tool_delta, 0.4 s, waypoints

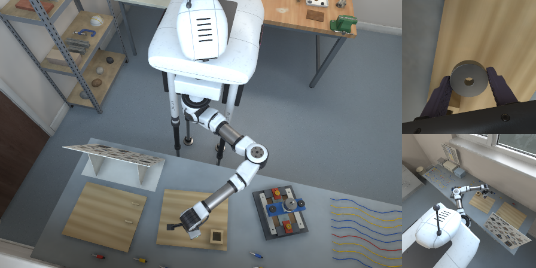R -13 1176 165, -1 100 1, -42 -1 91, 53. Base. Camera 1284, 3 87 49, 100 -3 0

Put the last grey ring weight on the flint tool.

R358466449500500500490 B500500500
